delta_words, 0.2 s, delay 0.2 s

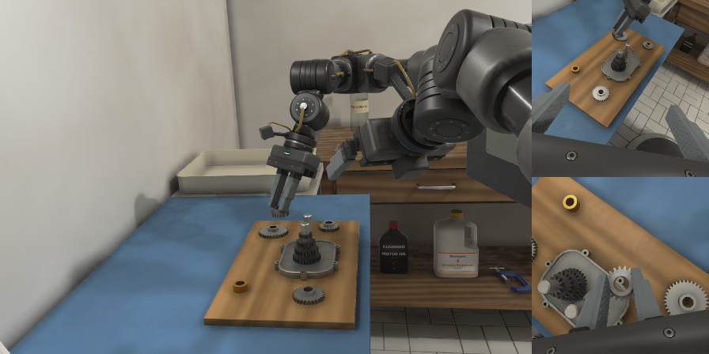R -2 388 1098, -39 87 -31, -63 -1 77, 25. L 135 217 742, -26 56 79, 96 6 27, 110. Camera 511, -2 28 96, 100 8 0

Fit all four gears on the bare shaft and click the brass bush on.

R right 54 up 24 near 35 ccw 15 tipright 1 close 24 L up 1
